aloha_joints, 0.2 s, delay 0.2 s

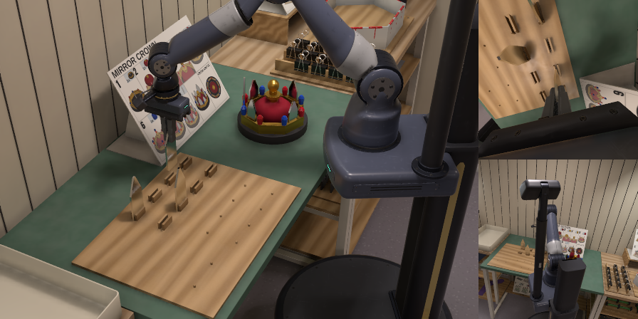R joints 0 49 73 -1 59 -60, 586 -2 152, 0 -1 -100, 87 -49 0, 4. Torso joints 578. Base. Camera 455 1448 1119, -3 -81 -59, -100 4 -1
[0.002, 0.851, 1.266, -0.009, 1.028, -1.053, 0.04, 0.578, 0.000, 0.000, 0.000]

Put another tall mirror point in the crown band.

[0.141, 0.661, 1.437, -0.008, 1.045, -0.983, 0.00, 0.578, 0.000, 0.000, 0.000]
